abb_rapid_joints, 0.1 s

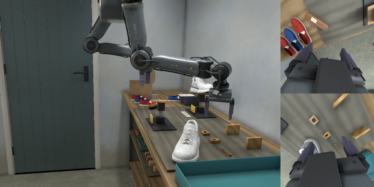R joints 5 -8 21 87 20 -88 -102, 440 -331 147, 7 12 -99, 87 -49 0, 94. L joints -39 -4 5 128 6 -89 -45, 211 272 200, 0 0 -100, -55 -84 0, 94. Torso joints 727. Base. Camera -97 -1304 463, 17 96 -21, 99 -17 2
T_ROB_R: MoveAbsJ [5.2,-7.5,21.1,86.5,20.5,-87.5,-102.0], vmax, fine, tool0;
T_ROB_R: g_MoveTo 93.7;
T_ROB_L: MoveAbsJ [-38.6,-3.8,4.7,127.7,5.6,-89.1,-44.8], vmax, fine, tool0;
T_ROB_L: g_MoveTo 93.9;
Set_torso [727.1];
Set_base [0.0,0.0,0.0];

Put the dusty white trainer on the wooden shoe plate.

T_ROB_R: MoveAbsJ [5.1,-7.6,21.2,86.6,20.4,-87.5,-102.1], vmax, fine, tool0;
T_ROB_R: g_MoveTo 94.0;
T_ROB_L: MoveAbsJ [-38.7,-3.8,4.6,127.8,5.6,-89.0,-44.7], vmax, fine, tool0;
Set_base [-46.0,-20.5,0.0];
